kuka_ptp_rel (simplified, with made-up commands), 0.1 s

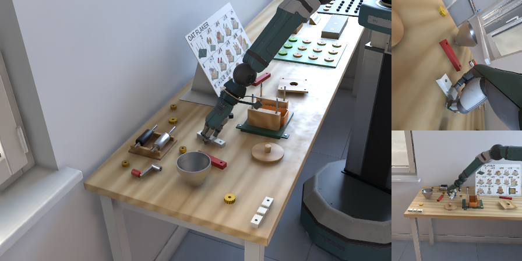R joints 20 83 52 3 -30, 757 -256 16, 2 -33 -94, 100 6 0, 20, tips 15 22 124, 16 71 126, 6 44 74. Torso joints 756. Base. Camera 1649 599 849, -58 -60 -54, -70 71 -5

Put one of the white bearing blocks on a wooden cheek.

GRIP(18.3)
SET_thumb({thumb_x -0.1, thumb_y 3.5, thumb_z 0.0})
SET_index({index_x 0.0, index_y -3.0, index_z 0.0})
